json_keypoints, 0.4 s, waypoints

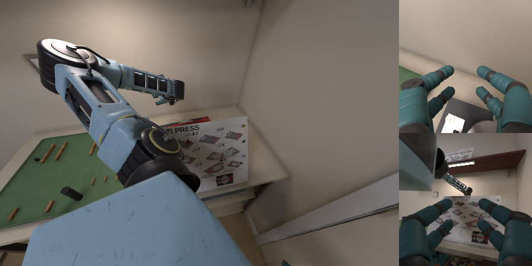R 244 -41 970, -7 86 50, 100 5 6, 36, tips 19 -26 131, 19 26 131, -19 26 131, -19 -27 131. L 201 733 1026, -12 82 -56, 99 14 0, 32, tips 18 24 131, 19 -24 131, -19 -24 131, -19 25 131. Base. Head 63 46. Camera 88 73 1412, 32 62 -72, 89 -45 0
{"right": {"points": [252.5, -143.8, 909.6, 215.9, -41.9, 968.6, 272.0, -39.1, 971.7], "thumb": [18.7, -26.3, 131.1], "index": [18.6, 26.3, 130.8], "middle": [-18.6, 26.5, 130.8], "ring": [-18.6, -27.1, 130.8]}, "left": {"points": [215.0, 634.5, 1093.3, 226.6, 736.5, 1025.9, 174.9, 729.1, 1026.0], "thumb": [18.3, 24.1, 130.9], "index": [18.6, -24.4, 130.9], "middle": [-18.6, -24.5, 130.7], "ring": [-18.6, 24.6, 131.3]}, "base": [0.0, 0.0, 0.000], "head": [1.101, 0.798]}

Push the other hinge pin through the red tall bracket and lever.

{"right": {"points": [252.5, -143.8, 909.5, 215.7, -42.0, 968.5, 272.3, -39.2, 971.7], "thumb": [18.7, -26.2, 131.1], "index": [18.6, 26.3, 130.7], "middle": [-18.6, 26.4, 130.9], "ring": [-18.6, -27.2, 130.8]}, "left": {"points": [125.7, 619.6, 1067.1, 78.9, 725.8, 1026.8, 36.9, 694.6, 1027.5], "index": [18.6, -25.1, 130.9], "middle": [-18.6, -24.5, 130.6], "ring": [-18.6, 24.6, 131.4]}, "base": [0.1, 0.0, 0.000]}
